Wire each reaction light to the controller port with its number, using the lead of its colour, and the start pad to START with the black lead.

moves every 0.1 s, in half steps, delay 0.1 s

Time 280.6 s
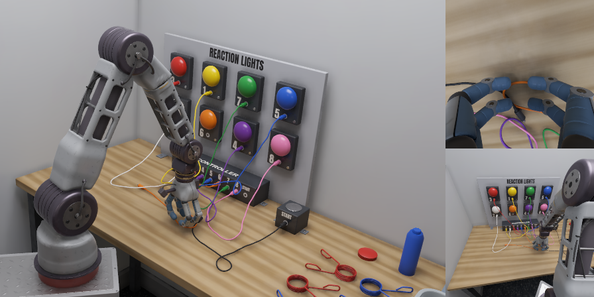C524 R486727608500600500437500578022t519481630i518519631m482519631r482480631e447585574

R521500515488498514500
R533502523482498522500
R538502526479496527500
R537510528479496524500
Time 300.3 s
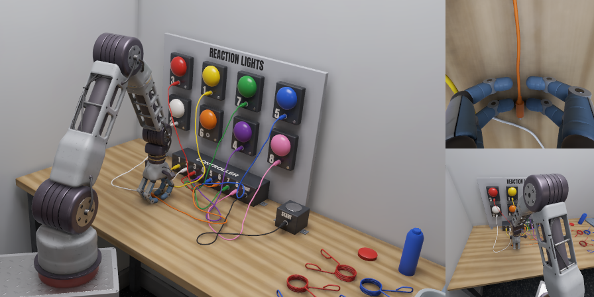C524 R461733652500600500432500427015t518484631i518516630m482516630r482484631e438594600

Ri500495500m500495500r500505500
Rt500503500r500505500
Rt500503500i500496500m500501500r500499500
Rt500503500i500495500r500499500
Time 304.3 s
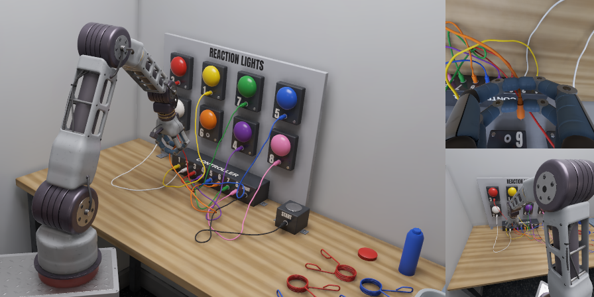C524 R473696676516595526416500554000t518494630i518505630m482511628r482490628e432585586

hold
R516502519500506500500
R533504540501512498500
R545506551501512498500
R550504551501510498500
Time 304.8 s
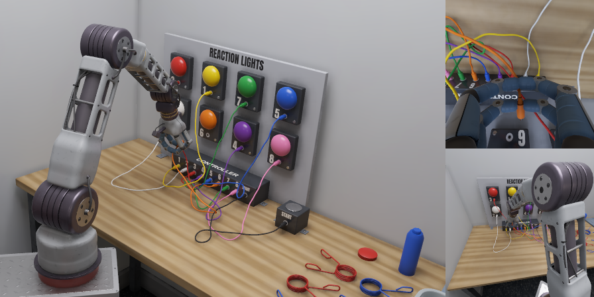C524 R478697681518595525419500559000t518494630i518505630m482511628r482490628e435589592

R554504549501508498500
R553506544501506498500
R548504533
R538504526
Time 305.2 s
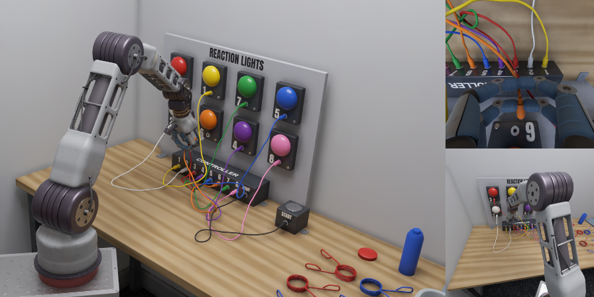C524 R489698690520595524422500563000t518494630i518505630m482511628r482490628e441595600

R524502514
hold
hold
hold
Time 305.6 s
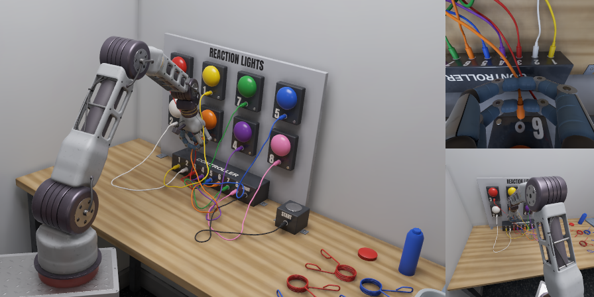C524 R493698693520595525422500563000t518494630i518505630m482511628r482490628e443597602

hold
R505498506500504500500
R509496511500508500500
R511496512
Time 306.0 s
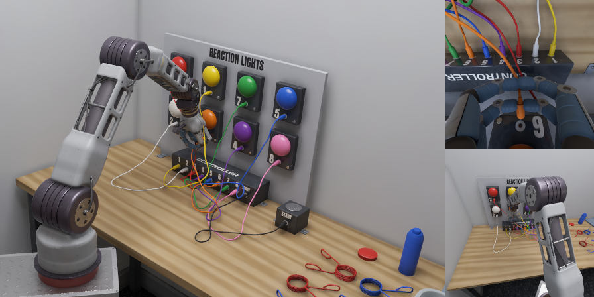C524 R494698694521595524424500565000t518494630i518505630m482511628r482490628e443597603

R509494511
R509494511
R509494511
R508490510
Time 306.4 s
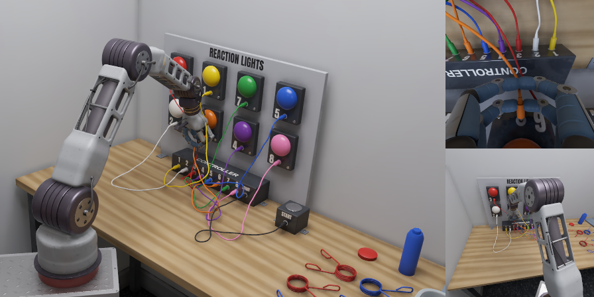C524 R495697696521595524424500565000t518494630i518505630m482511628r482490629e444599604

R507484507
R506478509
R508476510t501520483r500529477
R510478514i500470473
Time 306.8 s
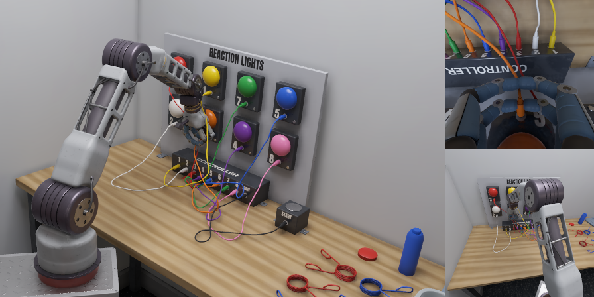C524 R496695697521595523424501565000t518494630i518505630m482512630r482490630e444599604

R513480516503500499500m500470476r500530475
R513486516m500470475
R513490514
R511490512
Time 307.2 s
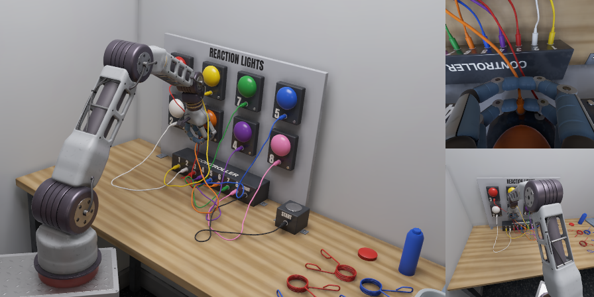C524 R497694698520595523424500565000t519494630i518504630m482512630r482489630e445599605

R509492511
R502492504
R495494497
R495494494
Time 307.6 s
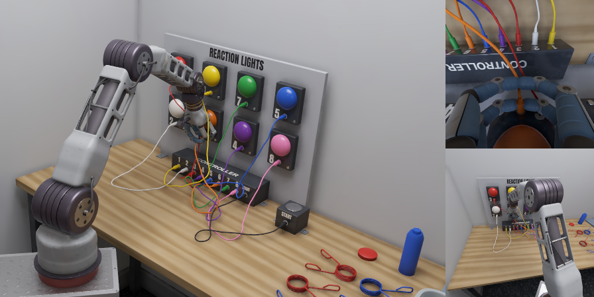C524 R497694697521595524424500565000t519494629i518504630m482512631r482490630e444599604

hold
Rm500469473
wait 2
R502494501
R506492509
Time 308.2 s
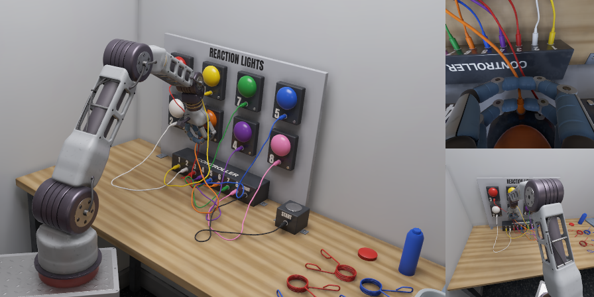C524 R497693697520595523424500565000t519494629i518504630m482512631r482490631e444599604

R510490514
R511490515
R511492515
hold
R504494508
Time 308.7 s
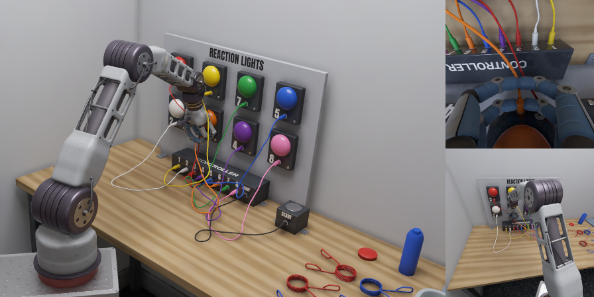C524 R497694698520595523424500566000t519494630i518504630m482512631r482489631e445600605

R501494503
R501494503
hold
hold
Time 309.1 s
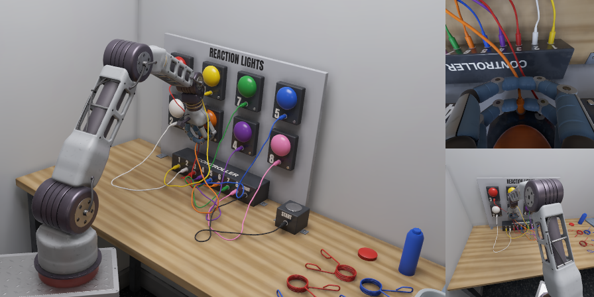C524 R497694698521595524424500565000t519494630i518504630m482512631r482490631e444599604

R504494505t499517486i500474477m500472477r500527477
Rt499504494i500491490m500487489r500512489
Rt500487500i500513499m500506498r500492498
R501492503t500481502i500521501m500514500r500485500
R492478490t501480504i500523502m500516501r500483501
R477468474499500502500t500489503i500514502r500489502
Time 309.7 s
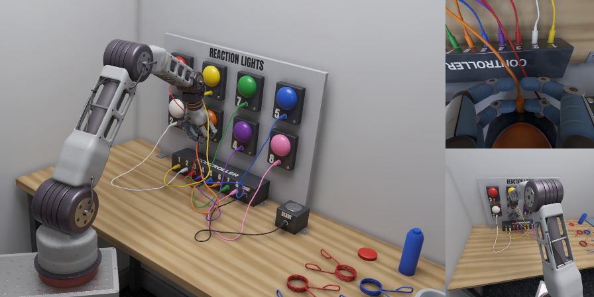C524 R497692698521595524424500566023t518479631i518518629m482519630r482481629e444598603

R454468454495500504500t500497500i500505501m500504501r500496501
R436478441494500505500t500501499
R426488435493500507500t500502498i500499500m500499500
R424494433490498508500
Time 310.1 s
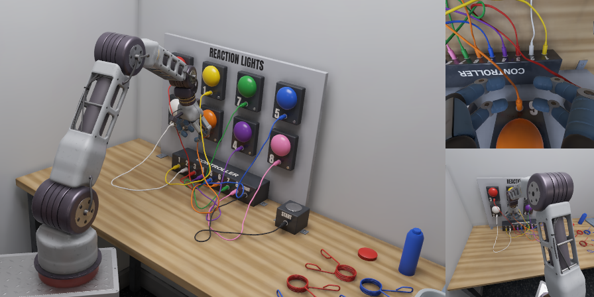C524 R488687690519596522424500565038t518473632i518527631m482527631r482474631e439592596

R424498431490498508500
R425496429490498508500
R428498428489500509500
R431500428488500511500
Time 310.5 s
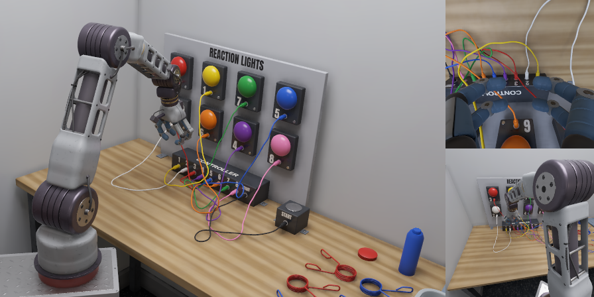C524 R470686673514598515424500564036t518474630i518526630m482526631r482474631e429584583

R432500426488498511500
R433498425488498511500
R436498427486498513500
R439500429486498513500
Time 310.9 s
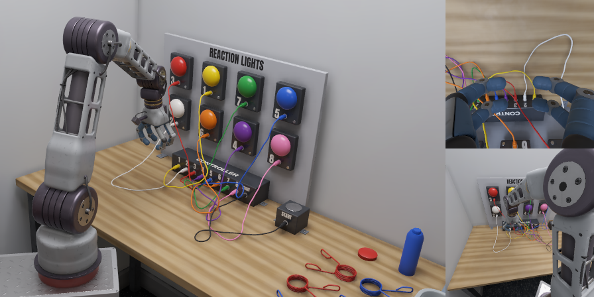C524 R456686657506600507423500564036t518474630i518526630m482526631r482474631e424579572

R454500444489498509500
R468500461491498506500
R483500479
hold
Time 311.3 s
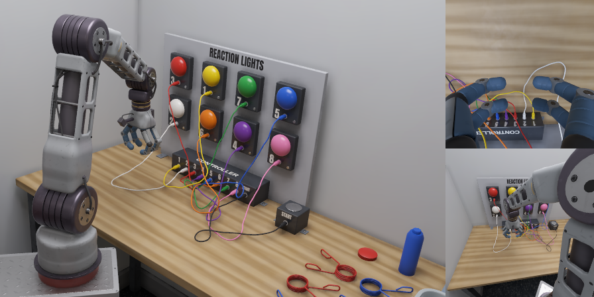C524 R447686646500600500422500563036t518474630i518526630m482526631r482474631e421578567

R500500500
hold
hold
hold
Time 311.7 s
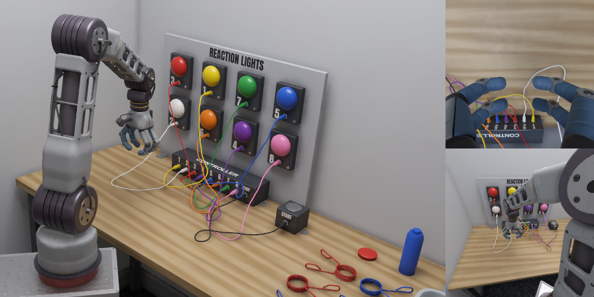C524 R446686646500600500422500563036t518474630i518526630m482526631r482474631e421578567

hold
hold
hold
hold
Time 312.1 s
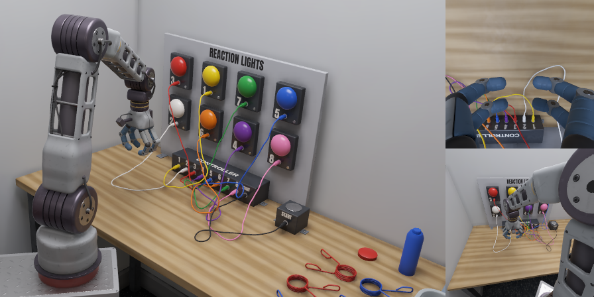C524 R446686646500600500422500563036t518474630i518526630m482526631r482474631e421578567

hold
hold
hold
hold
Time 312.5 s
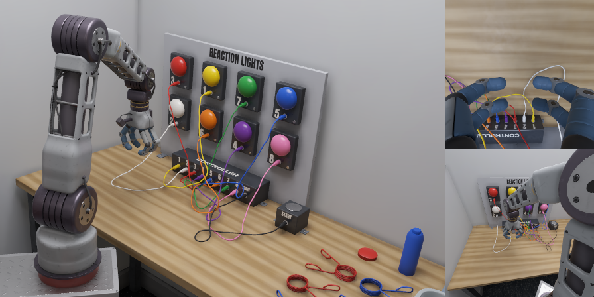C524 R446686646500600500422500563036t518474630i518526630m482526631r482474631e421578567

done
